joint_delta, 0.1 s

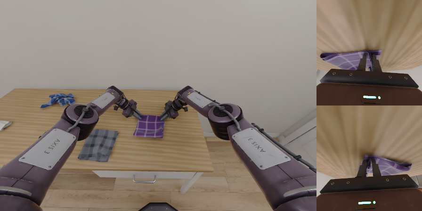R joints 76 1 -119 20 -41 53 28, 651 -28 843, -5 61 -79, -97 -21 -11, 16. L joints 76 7 -127 17 -36 64 27, 659 125 844, -5 -60 -79, 97 -23 11, 16. Torso joints 765. Base. Head 0 45. Camera 140 0 1478, 70 0 -71, 0 -100 0

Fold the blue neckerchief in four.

R500504508506499490493503 L500502508502497490494503 B500500500 E500500
